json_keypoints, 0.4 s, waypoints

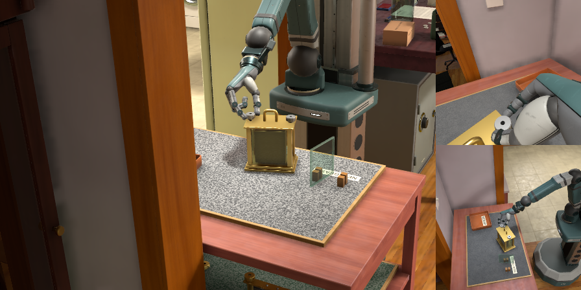R 628 185 164, 32 64 -69, 84 -53 -10, 10, tips 15 29 124, 15 65 126, 7 43 73. Base. Camera 2008 1218 897, -69 -58 -43, -62 78 -5
{"arm": {"points": [589.8, 107.8, 247.3, 615.6, 193.1, 165.5, 641.1, 177.2, 162.5], "thumb": [15.0, 28.9, 124.5], "index": [14.8, 65.3, 125.8], "middle": [6.6, 43.0, 73.5]}, "base": [0.0, 0.0, 0.000]}

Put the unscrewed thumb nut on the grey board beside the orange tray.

{"arm": {"points": [638.0, 155.2, 280.6, 621.4, 189.2, 166.3, 641.2, 187.0, 164.5], "thumb": [15.8, 40.6, 120.8], "index": [16.9, 53.8, 122.2], "middle": [6.6, 43.0, 70.5]}, "base": [0.1, 0.0, 0.000]}
